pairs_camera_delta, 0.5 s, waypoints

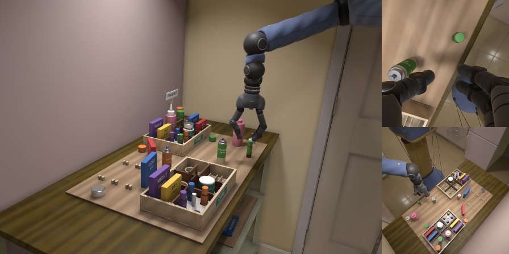R 229 32 1223, -4 94 34, 99 7 -9, 36, tips 0 -30 177, 15 29 178, -15 28 178. Base. Camera 568, 5 -94 -34

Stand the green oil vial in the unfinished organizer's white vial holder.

position x=+31 y=-2 z=+65 rotation rx=-1.2 ry=+12.4 rz=+5.1 grip=-1 thumb thumb_x=+0 thumb_y=+0 thumb_z=+0 index index_x=+0 index_y=+0 index_z=+1 middle middle_x=+0 middle_y=+0 middle_z=+0 | base forward=+0 left=+0 turn_left=+0.0
